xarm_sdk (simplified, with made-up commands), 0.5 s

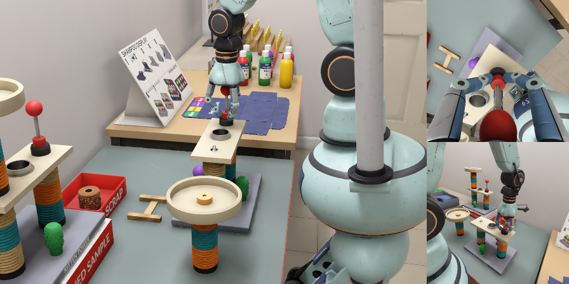R 301 -57 232, 0 0 -100, -97 -25 0, 23, tips 0 -18 146, 18 9 146, -16 11 146. Base. Camera -96 1153 706, 31 -86 -40, -94 -34 0
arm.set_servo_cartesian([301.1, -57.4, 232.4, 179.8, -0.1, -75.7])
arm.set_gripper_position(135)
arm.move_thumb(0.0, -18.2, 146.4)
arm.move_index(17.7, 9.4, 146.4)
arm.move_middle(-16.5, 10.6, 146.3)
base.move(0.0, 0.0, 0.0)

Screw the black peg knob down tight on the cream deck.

arm.set_servo_cartesian([301.0, -57.4, 231.2, 179.8, -0.1, -81.4])
arm.set_gripper_position(219)
arm.move_thumb(0.0, -25.8, 146.3)
arm.move_index(22.2, 12.9, 146.4)
arm.move_middle(-22.0, 13.1, 146.3)
base.move(-0.1, 0.0, 0.0)
